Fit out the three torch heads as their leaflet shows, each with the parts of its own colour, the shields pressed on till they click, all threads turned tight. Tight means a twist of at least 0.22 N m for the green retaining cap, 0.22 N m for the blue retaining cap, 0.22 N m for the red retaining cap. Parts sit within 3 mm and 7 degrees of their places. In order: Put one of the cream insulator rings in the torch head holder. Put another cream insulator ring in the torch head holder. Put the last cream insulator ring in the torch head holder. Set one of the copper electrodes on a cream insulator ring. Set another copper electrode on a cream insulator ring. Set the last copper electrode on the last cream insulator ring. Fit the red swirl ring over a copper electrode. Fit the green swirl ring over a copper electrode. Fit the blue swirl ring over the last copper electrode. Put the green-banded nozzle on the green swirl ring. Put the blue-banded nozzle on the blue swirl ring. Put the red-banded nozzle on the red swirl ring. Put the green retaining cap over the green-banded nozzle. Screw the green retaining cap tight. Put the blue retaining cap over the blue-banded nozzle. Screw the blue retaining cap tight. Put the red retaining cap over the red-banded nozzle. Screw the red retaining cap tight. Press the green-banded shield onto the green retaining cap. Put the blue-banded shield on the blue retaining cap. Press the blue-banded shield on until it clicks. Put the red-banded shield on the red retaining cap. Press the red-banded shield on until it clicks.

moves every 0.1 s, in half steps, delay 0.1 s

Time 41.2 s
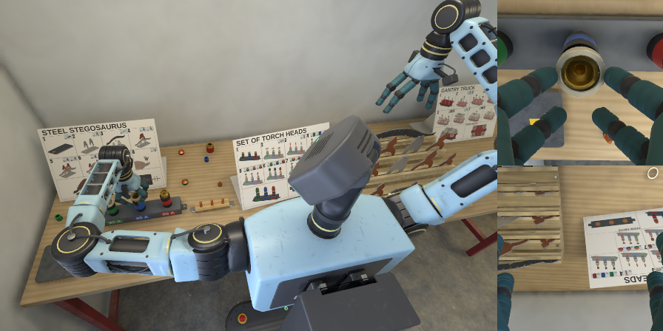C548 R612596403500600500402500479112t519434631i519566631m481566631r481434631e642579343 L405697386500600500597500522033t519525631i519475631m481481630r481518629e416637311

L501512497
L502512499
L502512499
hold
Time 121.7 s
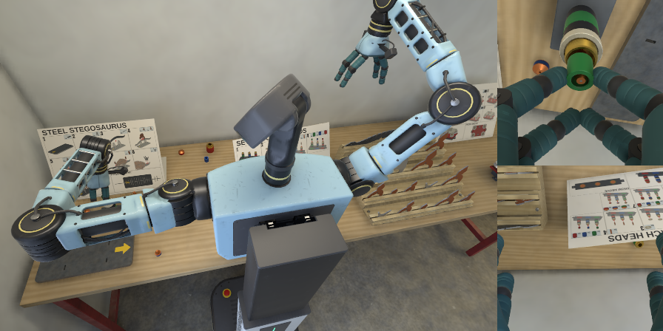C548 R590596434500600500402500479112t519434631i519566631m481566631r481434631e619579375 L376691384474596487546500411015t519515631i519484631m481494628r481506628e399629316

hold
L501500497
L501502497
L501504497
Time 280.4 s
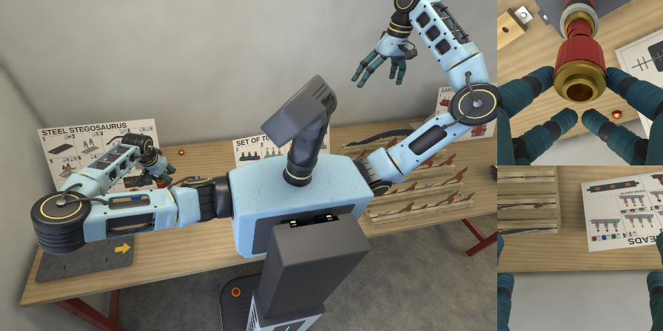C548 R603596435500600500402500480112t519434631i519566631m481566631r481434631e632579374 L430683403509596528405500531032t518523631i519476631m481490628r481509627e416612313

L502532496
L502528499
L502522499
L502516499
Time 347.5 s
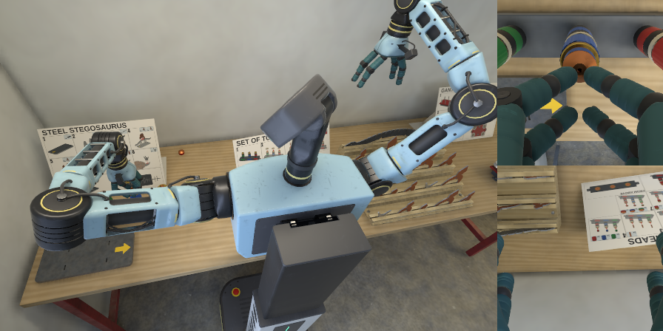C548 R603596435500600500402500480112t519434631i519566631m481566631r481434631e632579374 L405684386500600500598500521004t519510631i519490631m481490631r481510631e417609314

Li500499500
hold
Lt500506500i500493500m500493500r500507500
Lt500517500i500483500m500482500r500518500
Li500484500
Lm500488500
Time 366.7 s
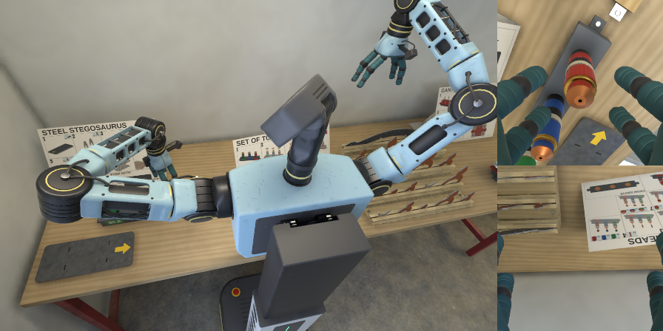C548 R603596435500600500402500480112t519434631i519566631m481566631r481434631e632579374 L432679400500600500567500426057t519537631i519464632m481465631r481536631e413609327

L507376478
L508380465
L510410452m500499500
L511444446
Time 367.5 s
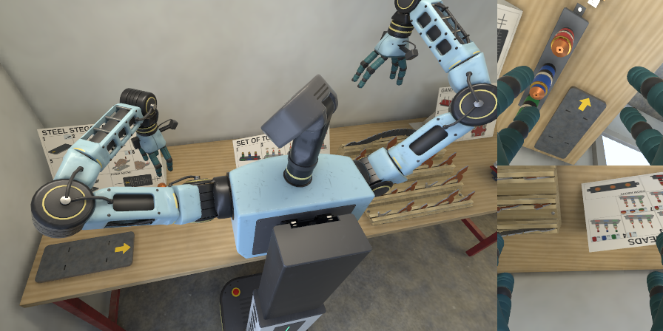C548 R604596434500600500402500480112t519434631i519566631m481566631r481434631e632579374 L434651390500600501567501426070t519543631i519457631m481458631r481542631e419603315

hold
hold
hold
hold
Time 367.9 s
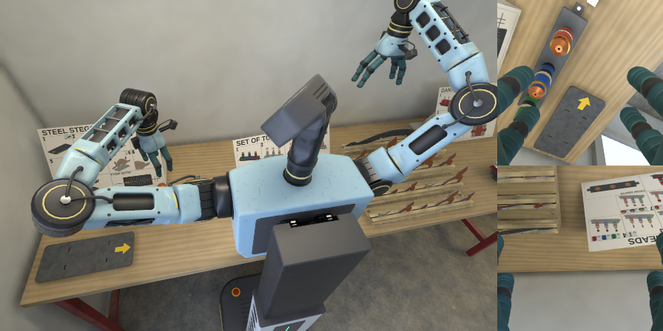C548 R603596435500600500402500480112t519434631i519566631m481566631r481434631e632579374 L434651390500600500567500426070t519543631i519457631m481458631r481542631e419603315

hold
hold
hold
hold
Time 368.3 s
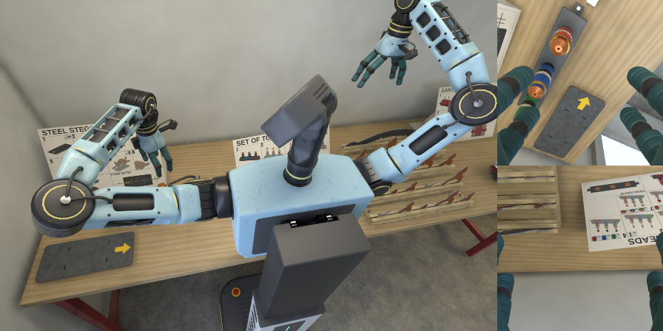C548 R603596435500600500402500480112t519434631i519566631m481566631r481434631e632579374 L434651390500600500567500426070t519543631i519457631m481458631r481542631e419603315

hold
hold
hold
hold
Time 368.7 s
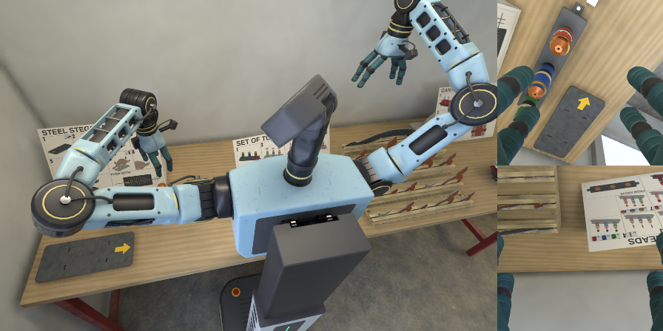C548 R603596435500600500402500480112t519434631i519566631m481566631r481434631e632579374 L434651390500600500567500426070t519543631i519457631m481458631r481542631e419603315

done
